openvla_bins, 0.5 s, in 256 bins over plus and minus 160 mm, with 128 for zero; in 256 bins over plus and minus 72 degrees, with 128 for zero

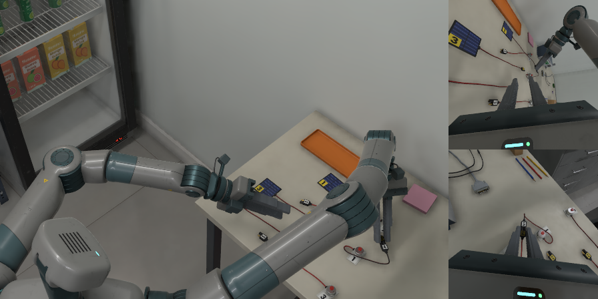R 427 237 1672, 7 98 19, -99 9 -13, 16. L 155 167 1666, 89 34 31, 44 -43 -79, 30. Camera 1451, 3 -66 -75

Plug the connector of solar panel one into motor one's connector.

128 138 140 129 128 128 54 127 129 125 129 127 127 59
